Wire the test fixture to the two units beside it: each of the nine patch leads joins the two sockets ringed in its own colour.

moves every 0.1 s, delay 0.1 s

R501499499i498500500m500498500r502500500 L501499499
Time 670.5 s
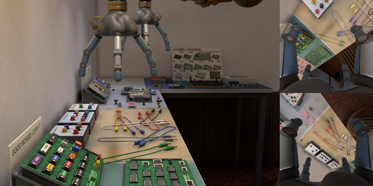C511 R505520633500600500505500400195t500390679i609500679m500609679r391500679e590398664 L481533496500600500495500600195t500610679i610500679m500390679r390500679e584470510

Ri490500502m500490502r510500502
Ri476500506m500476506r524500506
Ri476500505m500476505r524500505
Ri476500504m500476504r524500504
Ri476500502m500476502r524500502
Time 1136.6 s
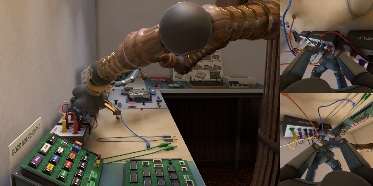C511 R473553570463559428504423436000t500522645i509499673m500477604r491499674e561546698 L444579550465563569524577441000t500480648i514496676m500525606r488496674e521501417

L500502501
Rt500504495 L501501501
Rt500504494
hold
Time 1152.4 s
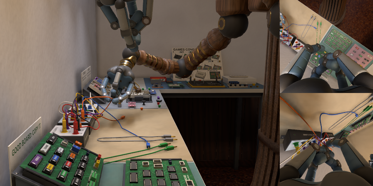C511 R470571572473561426503424436000t500522645i515500676m500476604r485500676e561551695 L494509451521593531597485479000t500480648i520500679m500524606r480500679e575452389

Rt500505494 Lt500495495
Rt500505495
Rt500505495
Lt500494492
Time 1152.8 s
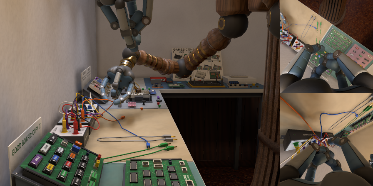C511 R470571572473561426503423436000t500522645i519500679m500476603r480500679e561551695 L494509451521593531597485479000t500480649i520500679m500524607r480500679e575452389

Rt500504495 Lt500494491
Rt500503495
Lt500494493
hold
Rt500504495 Lt500494495
Rt500504494
Lt500495495
R501500501t500505494
hold
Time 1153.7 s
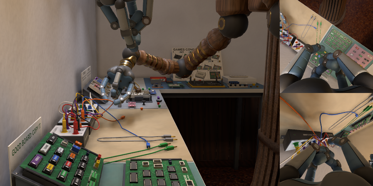C511 R470571572473561426503424436000t500521644i520500679m500476603r480500679e561551695 L494509451521593531597485479000t500480650i520500679m500524606r480500679e575452389

Lt500494492
Rt500505495 Lt500494491
Lt500494492
R501498502m500498508
R502494508503499499500m500498507
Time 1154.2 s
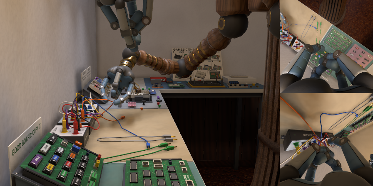C511 R470571572473561426503423436000t500522646i520500679m500477604r480500679e561551696 L494509451521593531597485479000t500480648i520500679m500524606r480500679e575452389

R503489516506498497500 Lt500494494
R504487521510499495500m500498508 Lt500494495
R505488523513499494500t500505495
R505490521515500494500e477454510 Lt500495495
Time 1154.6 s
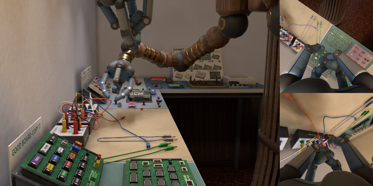C511 R471567579478571433500431427000t500521647i520500679m500476605r480500679e558543699 L494509451521593531597485479000t500480650i520500679m500525606r480500679e575452389

R505494519517501494500t500505495 Lt500494494
R505497516517502493500t500505495 Lt500494492
R505499514517503493500t500505496 Lt500494491
R505501512517504493500t500505495
